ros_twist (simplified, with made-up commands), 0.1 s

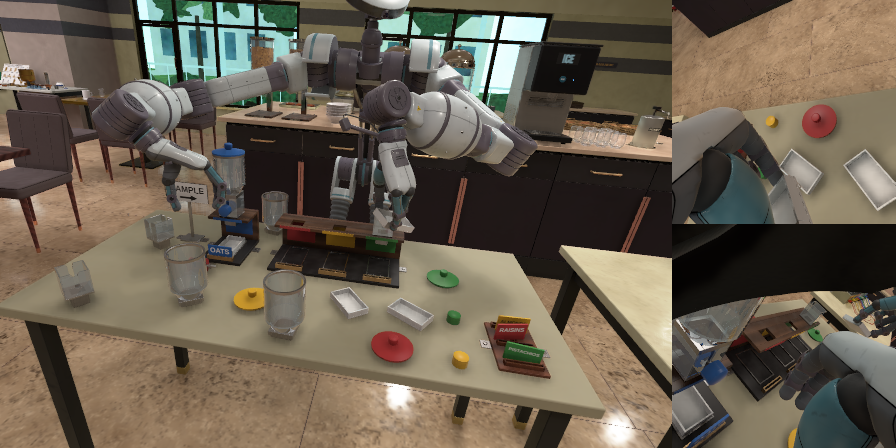R 743 -356 969, 0 9 -100, -39 92 9, 75, tips 22 10 153, 30 106 155, 6 106 155. L 732 122 992, -28 -8 -96, -78 -56 28, 31, tips 21 -23 153, 21 -94 154, 9 -55 79. Base. Camera 1546 116 1316, -91 -13 -41, -16 98 6

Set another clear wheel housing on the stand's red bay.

right_twist: {linear: {x: -0.119, y: -0.209, z: -0.058}, angular: {x: -0.07, y: -0.03, z: 0.77}}
right_gripper: {position: 0.075}
right_thumb: {thumb_x: 0.000, thumb_y: 0.000, thumb_z: 0.000}
right_index: {index_x: 0.000, index_y: 0.000, index_z: 0.000}
right_middle: {middle_x: 0.000, middle_y: 0.000, middle_z: 0.000}
left_twist: {linear: {x: 0.017, y: -0.007, z: -0.160}, angular: {x: 0.38, y: 0.22, z: 0.94}}
left_gripper: {position: 0.015}
left_thumb: {thumb_x: 0.000, thumb_y: 0.000, thumb_z: 0.000}
left_index: {index_x: 0.000, index_y: 0.000, index_z: 0.000}
left_middle: {middle_x: 0.000, middle_y: 0.000, middle_z: 0.000}
cmd_vel: {linear: {x: 0.000, y: 0.000}, angular: {z: 0.00}}
